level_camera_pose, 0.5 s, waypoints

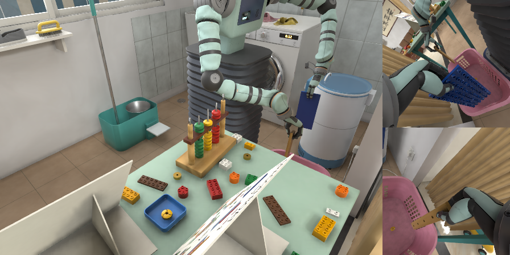R 439 687 946, 0 100 1, 94 0 -33, 5, tips 17 29 104, 14 48 104, 4 45 104. L 607 624 1211, 0 100 0, 53 0 85, 0, tips 13 -33 103, 21 -46 105, 5 -45 105. Base. Camera 1320, -1 55 83, 100 3 0
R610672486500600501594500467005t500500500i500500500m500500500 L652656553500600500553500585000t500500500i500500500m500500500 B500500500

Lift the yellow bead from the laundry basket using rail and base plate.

R614692488500600500588500452000t498526487i503483492m500491495 L645676548500600500552500585000t504472485i496512494m499516489
